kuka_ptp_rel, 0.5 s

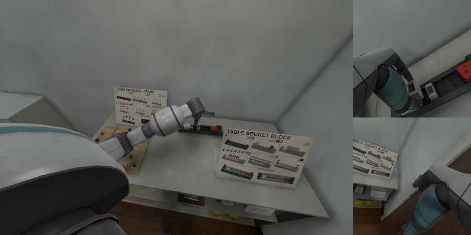R joints -56 51 129 138 117 -101 15, 151 -499 588, 0 0 -100, 100 0 0, 119, tips 21 -14 152, 30 130 154, 6 130 154. L joints 38 35 -31 106 12 -89 57, 702 272 108, 0 0 -100, -90 -44 0, 23, tips 21 -27 153, 22 -87 155, 9 -55 79. Torso joints 548. Base. Head 34 44. Camera 123 46 731, 59 40 -70, 56 -83 0

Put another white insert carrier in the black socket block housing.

R: PTP_REL {A1 0.01, A2 -0.01, A3 -0.07, A4 -0.04, A5 -0.04, A6 0.02, A7 -0.06}
L: PTP_REL {A1 -0.25, A2 -0.47, A3 -0.39, A4 -0.57, A5 -0.65, A6 0.56, A7 0.26}
L: GRIP(8.2)
